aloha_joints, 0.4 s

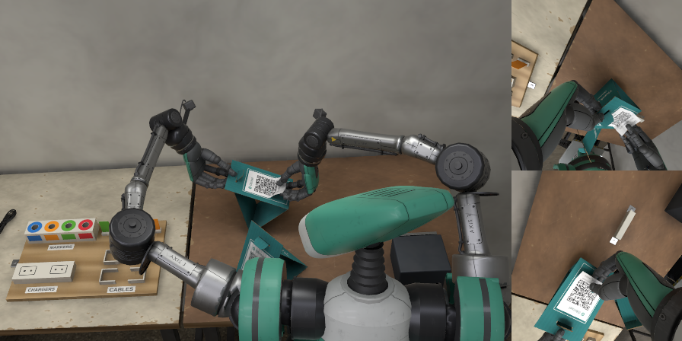R joints 149 -1 -113 79 -42 64 -19, 508 195 141, 9 79 -60, -3 -60 -80, 2, tips 15 39 124, 21 56 125, 4 57 124, -12 52 122, -27 54 109. L joints -21 111 46 81 138 -96 88, 516 332 161, -17 -92 -36, -10 -35 93, 0, tips 15 -39 124, 21 -51 126, 4 -50 123, -12 -48 122, -28 -48 109. Torso joints 105. Base. Camera -584 77 1247, 71 12 -69, 11 -99 -7
[-0.362, 1.944, 0.796, 1.416, 2.404, -1.681, 1.544, 0.00, 0.015, -0.039, 0.124, 0.021, -0.051, 0.126, 0.004, -0.050, 0.123, -0.012, -0.048, 0.122, -0.028, -0.048, 0.109, 2.596, -0.017, -1.967, 1.377, -0.738, 1.120, -0.333, 0.02, 0.015, 0.039, 0.124, 0.021, 0.056, 0.125, 0.004, 0.057, 0.124, -0.012, 0.052, 0.122, -0.027, 0.054, 0.109, 0.105, 0.000, 0.000, 0.000]

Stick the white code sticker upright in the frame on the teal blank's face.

[-0.362, 1.944, 0.796, 1.416, 2.404, -1.681, 1.545, 0.00, 0.016, -0.052, 0.119, 0.020, -0.041, 0.122, 0.004, -0.048, 0.122, -0.012, -0.047, 0.121, -0.028, -0.048, 0.109, 2.596, -0.017, -1.967, 1.378, -0.739, 1.119, -0.333, 0.15, 0.015, 0.034, 0.124, 0.021, 0.063, 0.125, 0.004, 0.063, 0.125, -0.012, 0.061, 0.122, -0.027, 0.062, 0.109, 0.105, 0.000, 0.000, 0.000]
